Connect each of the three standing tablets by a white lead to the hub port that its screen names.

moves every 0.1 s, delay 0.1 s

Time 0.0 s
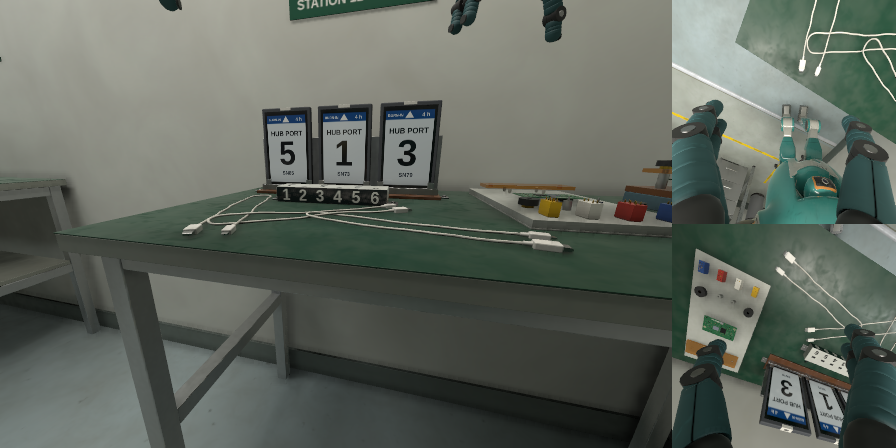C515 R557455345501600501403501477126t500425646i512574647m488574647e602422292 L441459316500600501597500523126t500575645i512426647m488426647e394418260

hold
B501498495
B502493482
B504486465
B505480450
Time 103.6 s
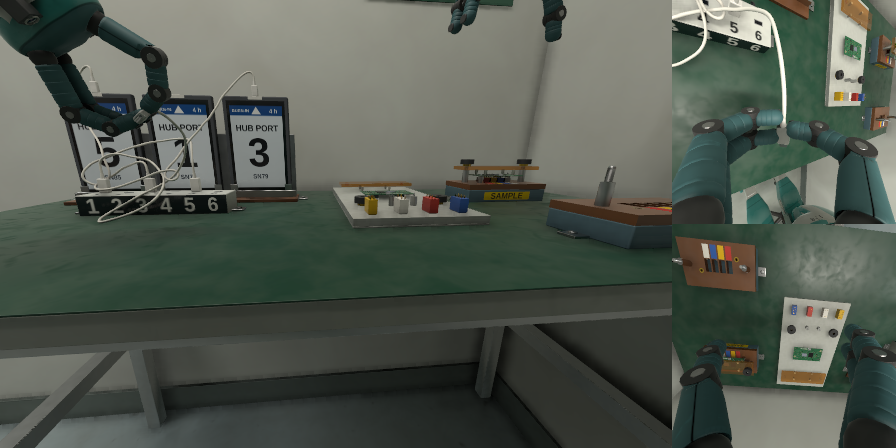C515 R559458350500600501403501477126t500425646i512574647m488574647e605426296 L447489334551576541583444502004t500511627i512491630m488488630e374449252

L485476522526498479500
L484477523527496481500
L484477525527494483500
L484478529527490485500
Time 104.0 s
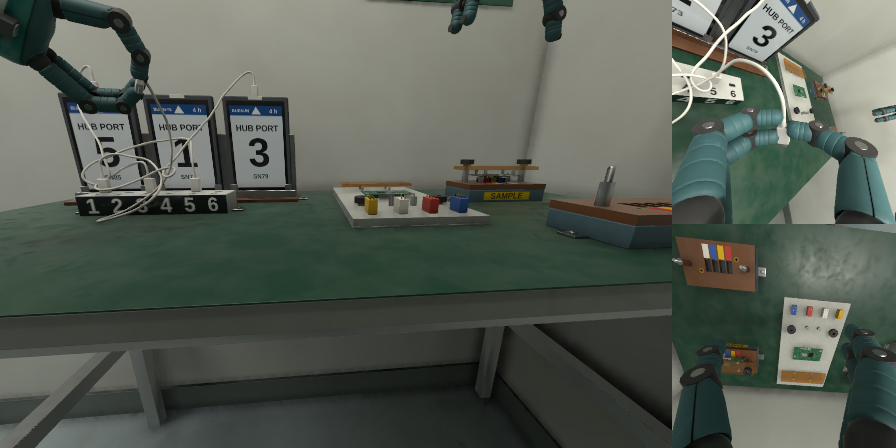C515 R559458350500600501403501477126t500425646i512574647m488574647e605426296 L440477345566538565564426479004t500511627i512491630m488488630e368456241

L483478533527486489500
L482478536525482495500
Re500500500 L483477537522479499500e507489520
L487480532516481504500
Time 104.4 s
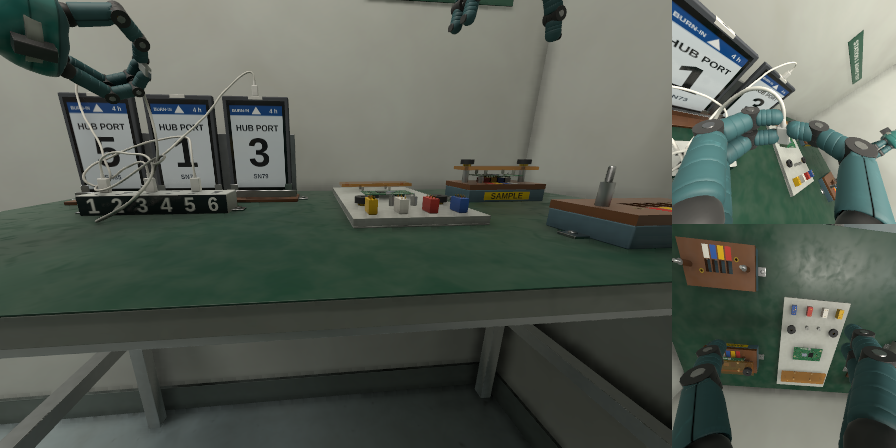C515 R559458350501600501403501477126t500425646i512574647m488574647e605426296 L432466360552501586561429464004t500511627i512491630m488488630e367463242

L488488527508482509500
L489488524506483511500
L490489527504482515500
L490491531501480520500
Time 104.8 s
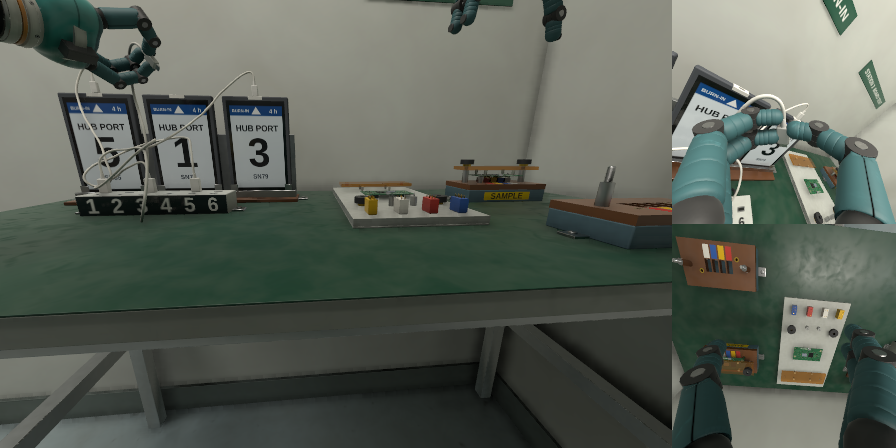C515 R559458350501600501403501477126t500425646i512574647m488574647e605426296 L426461372528494596578443474004t500511627i512491630m488488630e372454251

L490492532498479524500
L491494531497479526500
L492497531496479526500
L493501533496479526500
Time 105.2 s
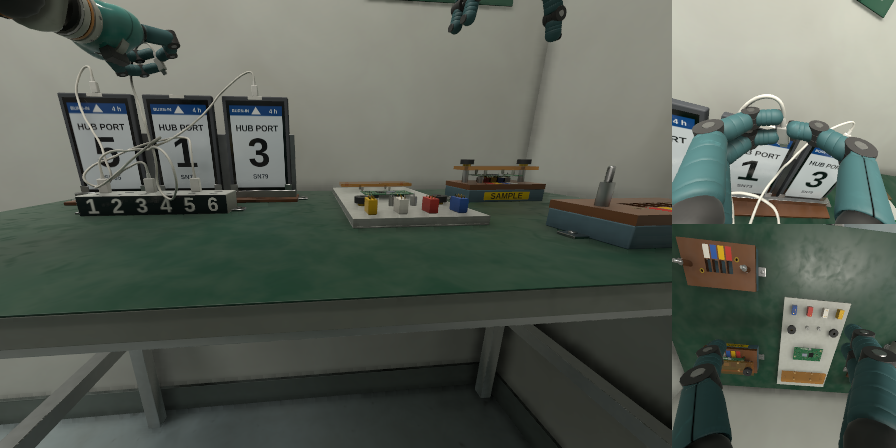C515 R559458350501600501403501477126t500425646i512574647m488574647e605426296 L421457385498500600597474502004t500511627i512491630m488488630e383441263

L495504531496483521500
L497506528497489515500
L498505518499494508500
L500503507
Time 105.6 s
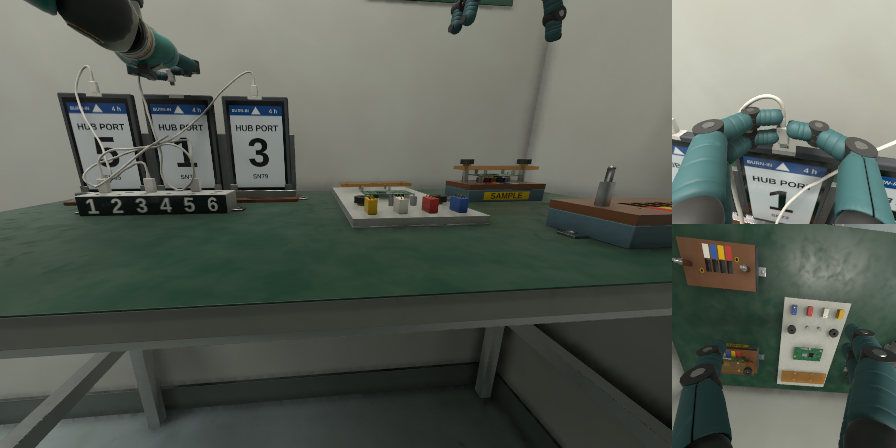C515 R559458350501600501403501477126t500425646i512574647m488574647e605426296 L418459398476501597597502524004t500511627i512491630m488488630e398437276

hold
hold
L501502501498501500500
L501503503497502500500
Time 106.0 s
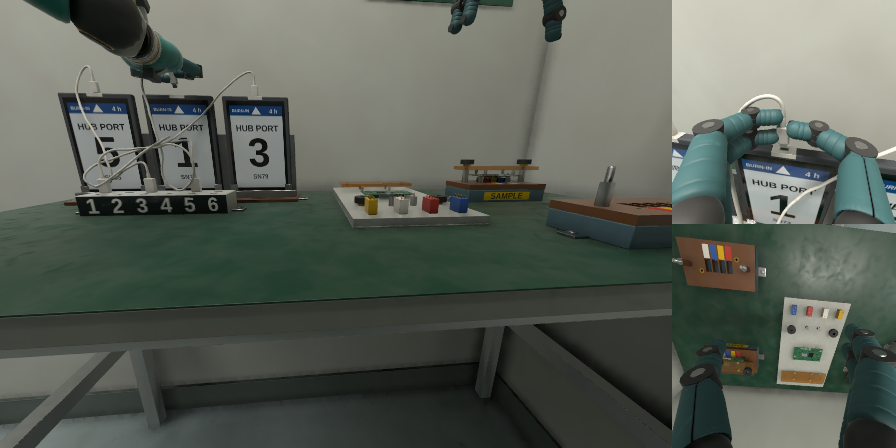C515 R559458350501600501403501477126t500425646i512574647m488574647e605426296 L419459399475501597597503525004t500511627i512491630m488488630e400437278

L501503503496502500500
L500504502496502500500
L500504503
L499504503
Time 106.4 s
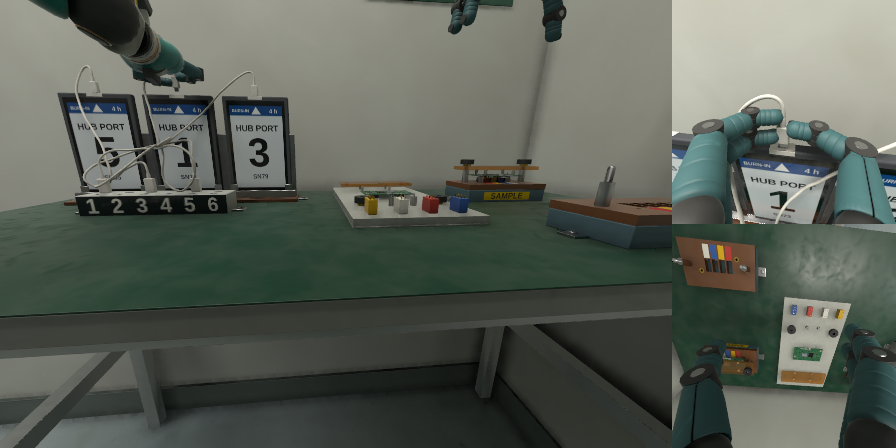C515 R559458350500600501403501477126t500425646i512574647m488574647e605426296 L419461400478506597598504522004t500511627i512491630m488488630e401437278

L500504503
L500504503
L500504502
L500505500
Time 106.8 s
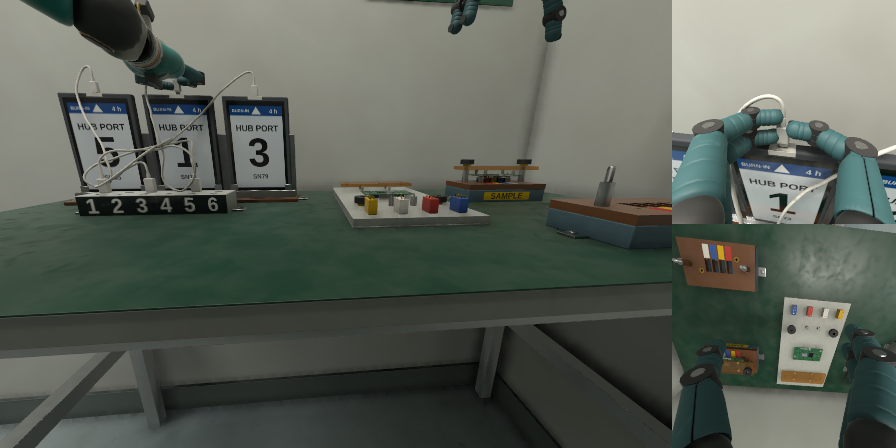C515 R559458350500600501403501477126t500425646i512574647m488574647e605426296 L419462401478506597598504522004t500511627i512491630m488488630e401438279

L500506500
L500507500
hold
hold
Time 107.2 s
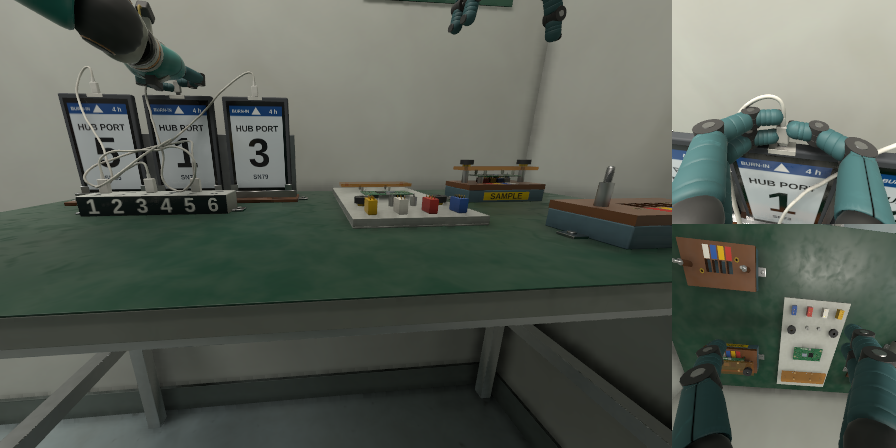C515 R559458350500600501403501477126t500425646i512574647m488574647e605426297 L419463401478506597598504522004t500511627i512491630m488488631e401438279

L500509500
L500511500
L500513500
L500515501
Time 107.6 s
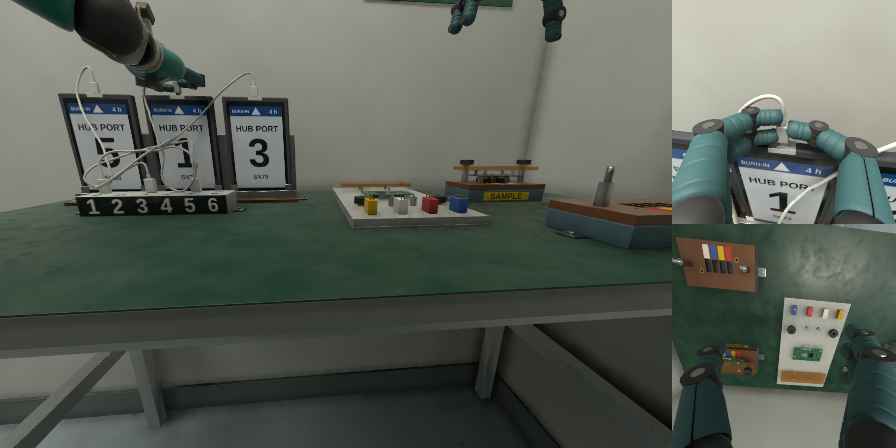C515 R559458350500600501403501477126t500425646i512574647m488574647e605426297 L418463401478505597597504522004t500511627i512491630m488488631e401439280

L500516501
L500517501
L500515501
hold
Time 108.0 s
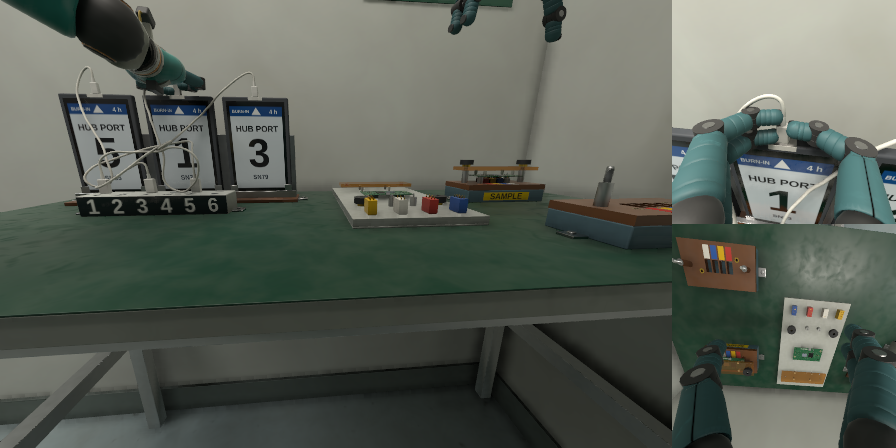C515 R560458350500600501403501477126t500425646i512574647m488574647e605426297 L418464401478505597597504522004t500511627i512491630m488488631e401440280

hold
L501510500
L500505500
L500502500
L500500500
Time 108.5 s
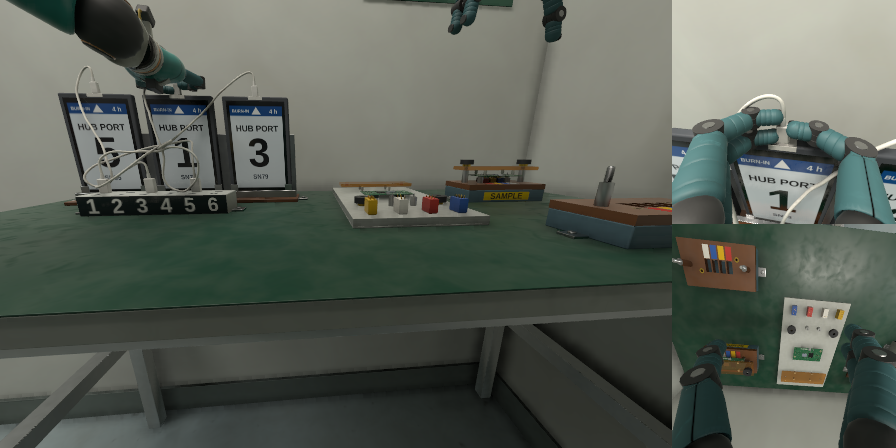C515 R559458350501600501403501477126t500425646i512574647m488574647e605426297 L418464401478506597598504522004t500511627i512491630m488488631e401439280

L500499500
hold
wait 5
L500500499t500482487i500517489m500518488
L500501499t500491494i500507495m500509494
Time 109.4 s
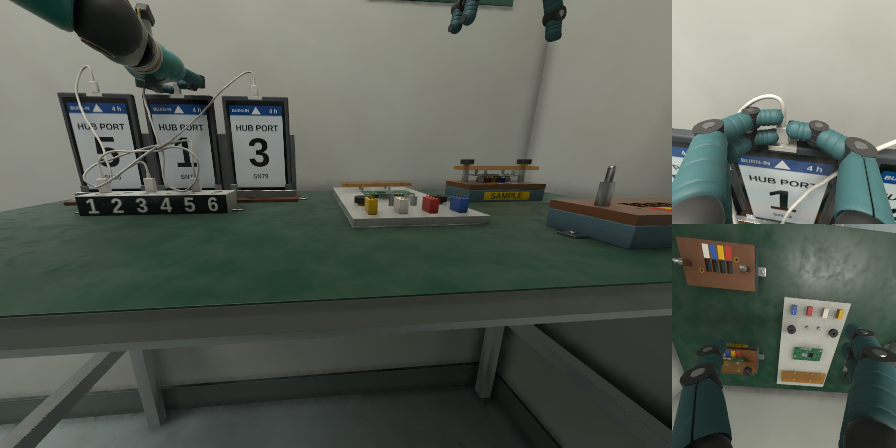C515 R559458350501600501403501477126t500425646i512574647m488574647e605426296 L418464401478506597598504522004t500511627i512491630m488488631e401439279

Lt500504501i500495500m500498499
L500502500t500508503i500491501m500494500
Lt500509503i500490501m500494500
L500501500t500507502i500491501m500495500
L500500498t500502500i500493500m500498500
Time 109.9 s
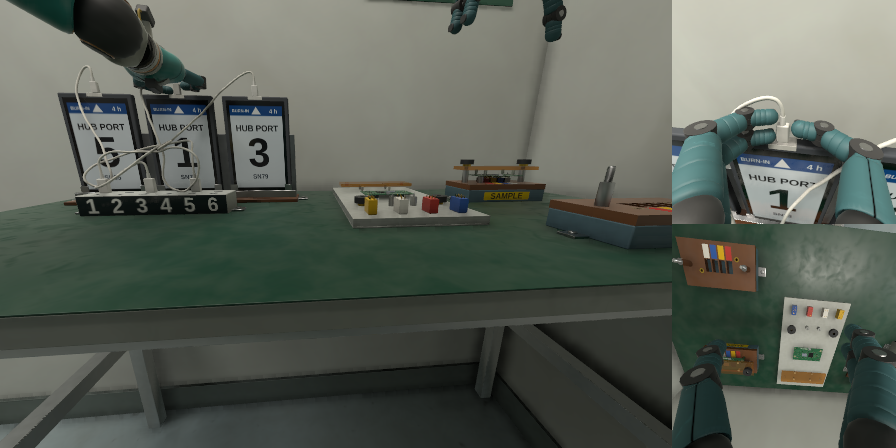C515 R559458350500600501403501477126t500425646i512574647m488574647e605426296 L419464401478506597598504522016t500517630i512485630m488483631e401439279

L501499495
L502497490
L502496486m500501500
L504494480i500499501e492489488
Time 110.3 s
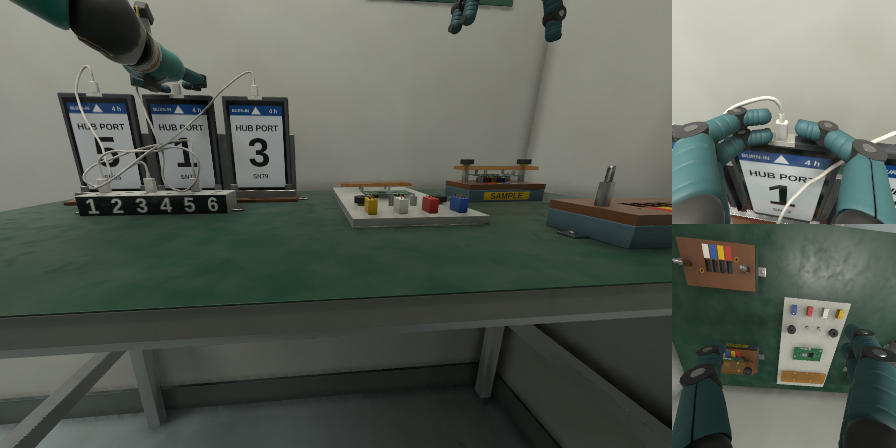C515 R559458350500600501403501477126t500425646i512574647m488574647e605426296 L419464399478506597598504522022t500520630i512480630m488481631e400438278

L505493477e493486487
L504495484i500501501e495491491
Li500503500
hold
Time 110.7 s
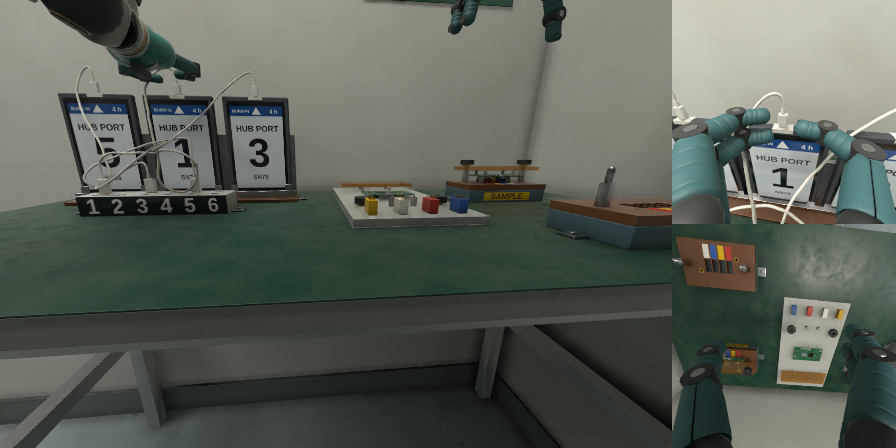C515 R559458350500600501403501477126t500425646i512574647m488574647e605426296 L421462390478506597598504522022t500520630i512479631m488482631e397434274

hold
hold
hold
L502497491t500508500i500492500m500491500
L504494480t500514500i500487500m500486500
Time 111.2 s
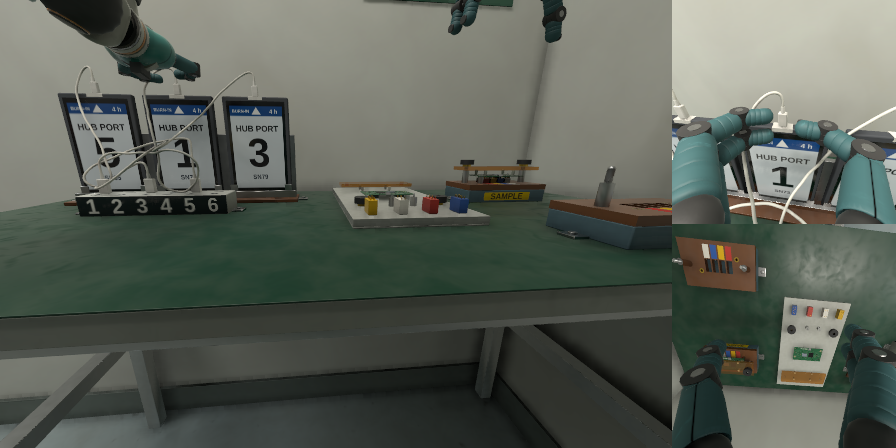C515 R559458350501600501403501477126t500425646i512574647m488574647e605426296 L421462390478506597598504522021t500520630i512481631m488482631e397434273

L507490470t500512500i500488500
L508488463
L509487460
L509487461
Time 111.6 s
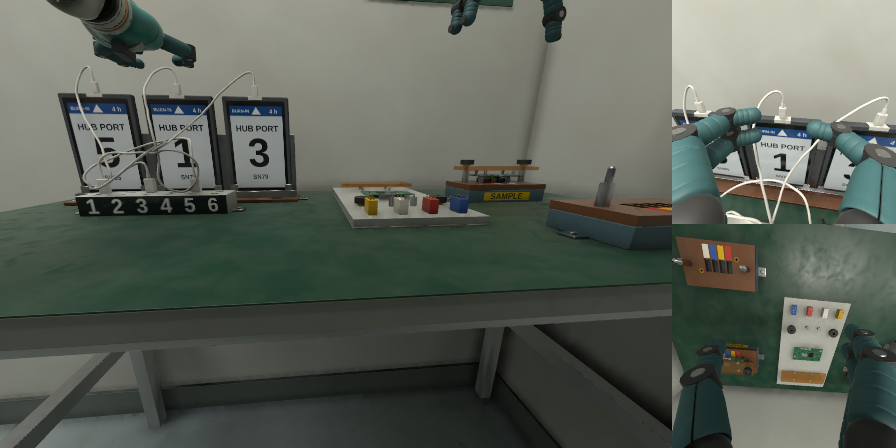C515 R559458350500600501403501477126t500425646i512574647m488574647e605426296 L424458378478506597598504522046t500532630i512469631m488469631e392430267

L508488467
L506491476
L503495487
hold
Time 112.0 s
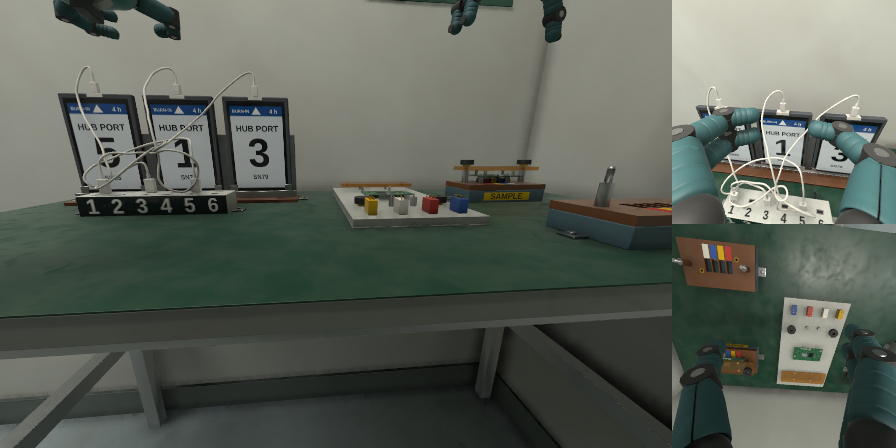C515 R559458350500600501403501477126t500425646i512574647m488574647e605426296 L427453364478506597598504522048t500533630i512468631m488468631e388426259

hold
hold
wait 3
L501501501
hold
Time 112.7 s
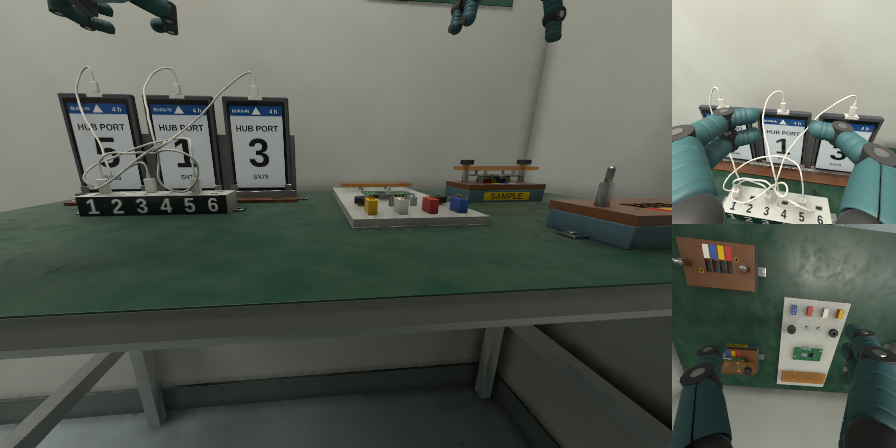C515 R559458350501600501403501477126t500425646i512574647m488574647e605426296 L427453363478506597598504522048t500533630i512468631m488468631e388426258

L500500500
hold
hold
hold
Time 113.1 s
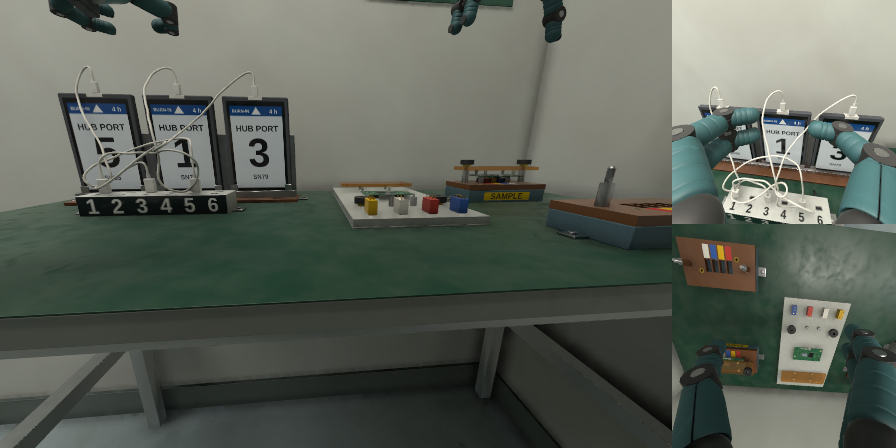C515 R559458350501600501403501477126t500425646i512574647m488574647e605426296 L427453363478506597598504522048t500533630i512468631m488468631e388426258

hold
hold
hold
hold
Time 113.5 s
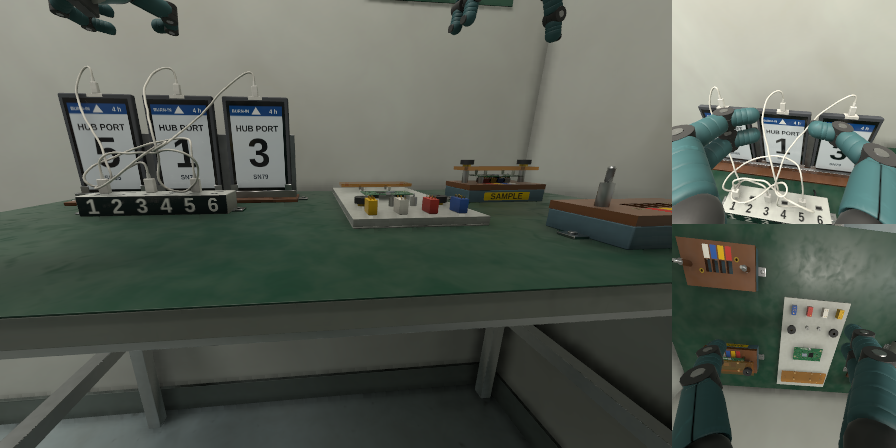C515 R559458350501600501403501477126t500425646i512574647m488574647e605426296 L427453363478506597598504522048t500533630i512468631m488468631e388426258

done
